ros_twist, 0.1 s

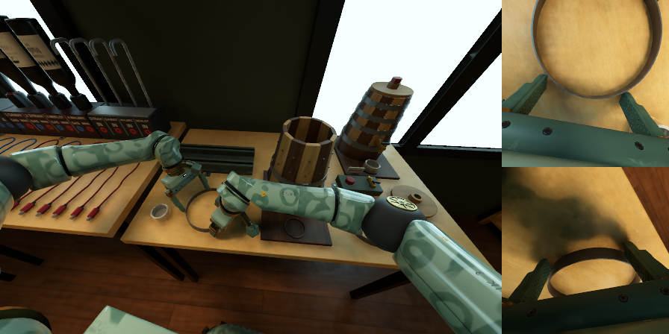R 420 164 16, 11 28 -95, -94 35 -1, 105. L 472 302 17, -9 -28 -95, -94 33 0, 105. Base. Head 15 45. Camera 187 21 515, 68 18 -71, 25 -97 0

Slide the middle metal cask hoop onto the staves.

right_twist: {linear: {x: 0.000, y: 0.000, z: 0.000}, angular: {x: 0.00, y: 0.00, z: 0.00}}
right_gripper: {position: 0.104}
left_twist: {linear: {x: 0.000, y: 0.000, z: 0.000}, angular: {x: 0.00, y: 0.00, z: 0.00}}
left_gripper: {position: 0.104}
cmd_vel: {linear: {x: 0.000, y: 0.000}, angular: {z: 0.00}}
head: {pan: 0.00, tilt: 0.00}
